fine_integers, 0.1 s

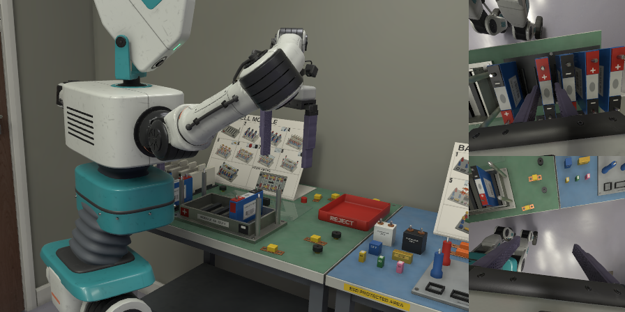R 297 -325 1128, 0 0 -100, 0 -100 0, 128. L 311 331 901, 0 0 -100, -30 95 0, 38. Base. Camera -478 -1123 1399, 60 76 -24, 79 -61 3
29652,-32476,112829,31415,-2,0,12800,31068,33088,90122,4778,-31031,-67,3779,0,0,0

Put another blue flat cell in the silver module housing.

29652,-32475,112829,31414,-3,-1,12800,31065,33089,90142,4783,-31031,-65,0,-4,-5,3
